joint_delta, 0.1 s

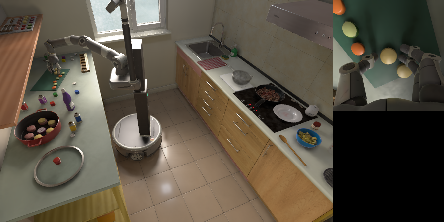R joints 33 69 37 41 -50 86 -5, 797 -217 32, 10 16 -98, 85 -52 0, 56, tips 0 -41 176, 30 39 178, 0 39 178, -30 125 157. Torso joints 801. Base. Camera -294 1589 1122, -3 -73 -68, -100 4 0

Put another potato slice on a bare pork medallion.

R499501500498500501499492t500506500i500494500m500493500r500500500 B500500500
